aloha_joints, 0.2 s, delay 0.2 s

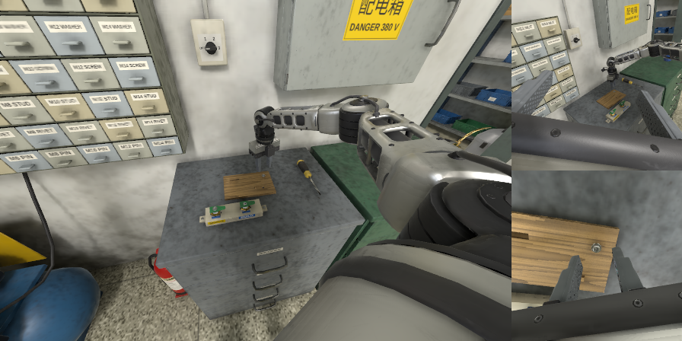R joints 84 51 -100 63 -86 75 16, 526 -407 63, 0 0 -100, -8 -100 0, 40. L joints 38 54 27 117 -55 81 -32, 331 255 512, 39 -92 -7, -87 -33 -37, 110. Torso joints 468. Base. Head -37 40. Camera 108 -51 501, 61 -46 -64, -60 -80 0
[0.664, 0.948, 0.473, 2.048, -0.958, 1.413, -0.564, 1.00, 1.463, 0.895, -1.751, 1.096, -1.507, 1.307, 0.277, 0.37, 0.468, 0.000, 0.000, 0.000, -0.645, 0.698]

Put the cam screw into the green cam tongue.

[0.664, 0.948, 0.473, 2.048, -0.958, 1.413, -0.564, 1.00, 1.433, 0.887, -1.753, 1.086, -1.511, 1.277, 0.282, 0.24, 0.468, 0.000, 0.000, 0.000, -0.645, 0.698]
